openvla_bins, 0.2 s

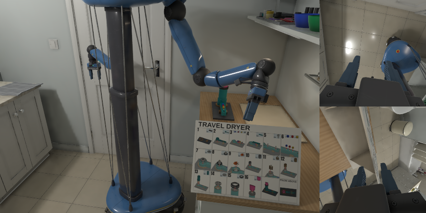R 369 46 949, -34 94 -3, -15 -9 -98, 36. L -519 -233 1839, 0 91 42, 98 7 -16, 56. Base. Camera 1547, 0 -91 -42

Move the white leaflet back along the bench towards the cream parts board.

126 131 127 128 128 128 97 128 128 128 128 128 128 153 128 128 128
